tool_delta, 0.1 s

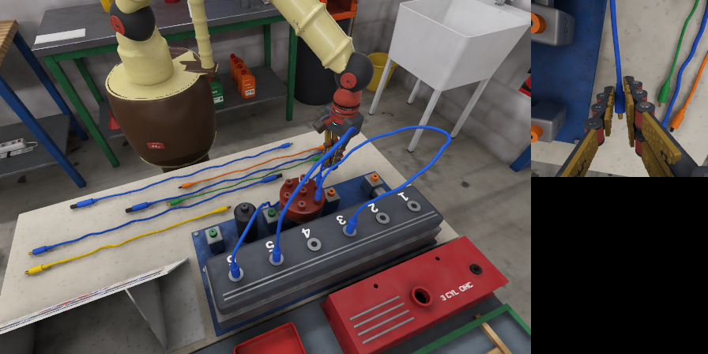R 184 598 568, -2 100 -2, -59 1 81, 12. Base. Camera 659, -2 76 65, 100 2 0

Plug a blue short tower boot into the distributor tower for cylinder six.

R511501446500513489488 B500500500
